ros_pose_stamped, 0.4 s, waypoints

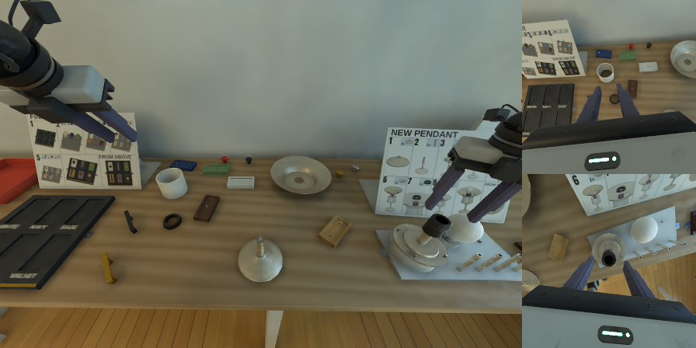R 444 -444 198, 0 0 -100, -46 -89 0, 70. L 534 312 341, 57 5 -82, 9 -100 0, 37. Base. Head 0 39. Camera 156 0 537, 78 0 -63, 0 -100 0
right_pose: {position: {x: 0.4439, y: -0.4436, z: 0.1977}, orientation: {x: -0.972, y: 0.236, z: 0.000, w: 0.001}}
right_gripper: {position: 0.0701}
left_pose: {position: {x: 0.5338, y: 0.3118, z: 0.3412}, orientation: {x: -0.953, y: -0.045, z: -0.300, w: 0.013}}
left_gripper: {position: 0.0370}
base: {forward: 0.0000, left: 0.0000, turn_left: 0.000}
head: {pan: 0.000, tilt: 0.681}

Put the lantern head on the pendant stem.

right_pose: {position: {x: 0.4429, y: -0.4431, z: 0.1238}, orientation: {x: -0.972, y: 0.236, z: 0.000, w: 0.001}}
left_pose: {position: {x: 0.5335, y: 0.3118, z: 0.3409}, orientation: {x: -0.953, y: -0.045, z: -0.300, w: 0.014}}
base: {forward: -0.0002, left: 0.0001, turn_left: 0.000}
